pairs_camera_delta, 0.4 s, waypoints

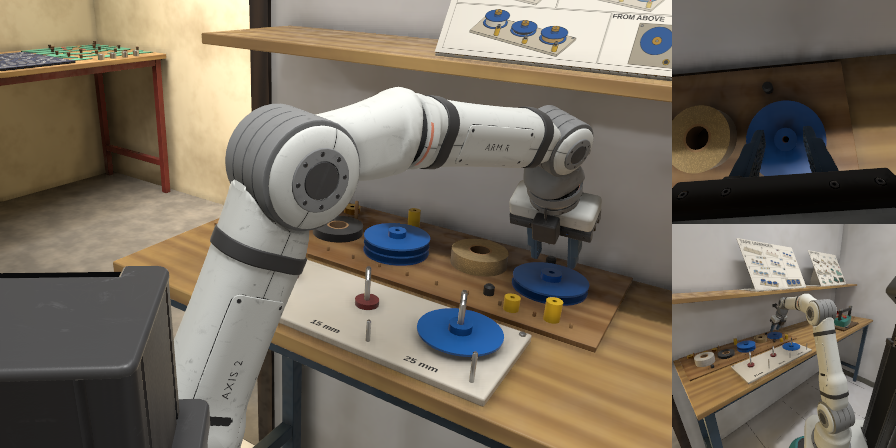R 324 44 916, 25 65 71, 83 24 -51, 43. Base. Camera 438, 3 -92 -38

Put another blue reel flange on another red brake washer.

position x=+0 y=+22 z=+9 rotation rx=+0.1 ry=+0.0 rz=-0.1 | base forward=+0 left=+0 turn_left=+0.0
